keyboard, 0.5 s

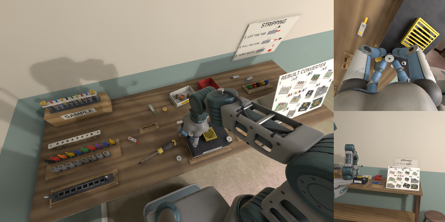R 114 589 243, 0 100 0, 6 0 -100, 30, tips 0 -25 157, 24 0 157, 0 25 157, -24 0 157. Base. Head 70 58. Camera 696, 0 85 53, 100 0 0

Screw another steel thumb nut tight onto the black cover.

> e1 x24 thumb 0 6 0 index -6 0 0 middle 0 -6 0 ring 5 0 0
